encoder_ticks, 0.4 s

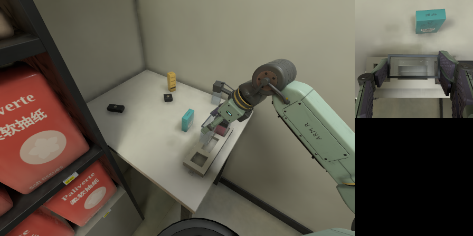R joints 68 83 -64 124 -74 88 -15, 635 34 131, 15 45 -88, 95 -31 0, 76. Torso joints 618. Base. Head 18 45. Camera 234 25 531, 68 22 -70, 31 -95 0
2826,2989,1322,3455,1210,3053,1876,76,618,0,0,2048,2255,2555

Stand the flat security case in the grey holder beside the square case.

2837,2983,1317,3459,1208,3056,1869,71,618,0,0,2048,2256,2554
